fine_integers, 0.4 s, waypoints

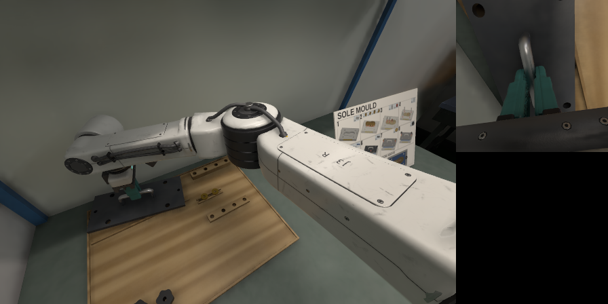R 949 193 64, 0 0 -100, -96 28 0, 13. Base. Head -35 42. Camera 511 147 538, 61 -42 -67, -57 -82 0
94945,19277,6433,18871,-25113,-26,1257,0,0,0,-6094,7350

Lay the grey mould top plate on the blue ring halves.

94281,18738,8578,18869,-25117,-18,0,5,-19,-3,-6071,7353
